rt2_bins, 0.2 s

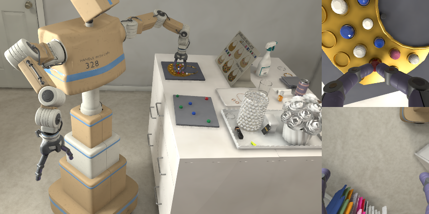R 405 -524 177, 0 0 -100, 0 100 0, 126, tips 0 -74 146, 0 74 147. L 128 715 38, 0 0 -100, 88 48 0, 3, tips 0 9 146, 0 -11 147. Base. Camera 1188 -994 1071, -47 68 -56, 78 62 9

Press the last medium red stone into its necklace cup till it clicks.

0 128 127 128 128 128 128 0 128 128 128 128 128 128 128 127 124 128 128 128 255 128 128 128 128 128 128 128 128 128
